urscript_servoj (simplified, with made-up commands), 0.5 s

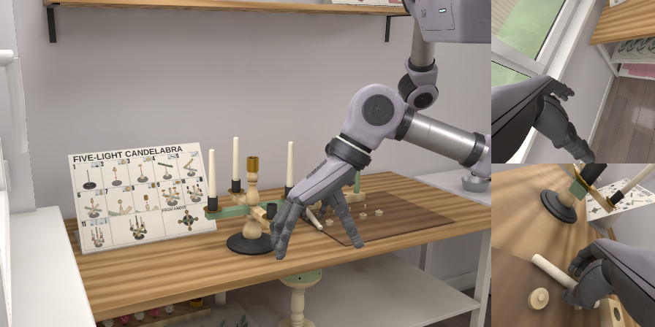R joints -17 32 63 82 -22 -68, 262 -515 29, 3 -11 -99, 97 24 0, 34, tips 15 23 125, 23 71 125, 5 72 125, -11 40 65, -27 38 59. L joints -22 10 132 0 -82 0, 317 326 304, -15 17 -97, -99 4 16, 96, tips 15 12 123, 26 -105 124, 5 -106 125, -16 -106 122, -40 -102 103. Torso joints 790. Base. Camera 384 1024 618, 7 -96 -26, -100 -7 0
right: servoj([-0.2900, 0.5650, 1.1052, 1.4244, -0.3769, -1.1908])
right: rq_move(165)
right: set_thumb([0.015, 0.023, 0.125])
right: set_index([0.023, 0.071, 0.125])
right: set_middle([0.005, 0.072, 0.125])
right: set_ring([-0.011, 0.040, 0.065])
right: set_little([-0.027, 0.038, 0.059])
left: servoj([-0.3854, 0.1746, 2.3072, 0.0016, -1.4302, 0.0009])
left: rq_move(0)
left: set_thumb([0.015, 0.012, 0.123])
left: set_index([0.026, -0.105, 0.124])
left: set_middle([0.005, -0.106, 0.125])
left: set_ring([-0.016, -0.106, 0.122])
left: set_little([-0.040, -0.102, 0.103])
set_torso([0.790])
set_base([0.000, 0.000, 0.0000])

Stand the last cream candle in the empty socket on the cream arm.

right: servoj([-0.2637, 0.5577, 1.0598, 1.4680, -0.3836, -1.2522])
right: rq_move(180)
right: set_thumb([0.015, 0.028, 0.125])
right: set_index([0.023, 0.069, 0.125])
right: set_middle([0.005, 0.068, 0.125])
right: set_ring([-0.012, 0.040, 0.066])
left: servoj([-0.3854, 0.1769, 2.3077, 0.0037, -1.4307, 0.0027])
set_base([0.000, 0.000, 0.0001])
